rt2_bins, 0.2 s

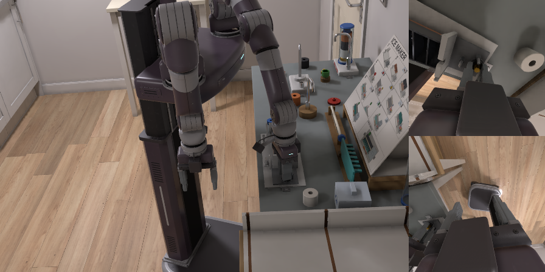R 175 -394 121, 0 0 -100, -94 -35 0, 74. L 364 -183 40, 0 0 -100, 58 -81 0, 21. Base. Camera 694 -1330 993, -38 74 -55, 91 39 -11

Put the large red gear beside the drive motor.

0 128 128 128 128 128 128 53 128 128 130 128 128 128 198 128 128 128
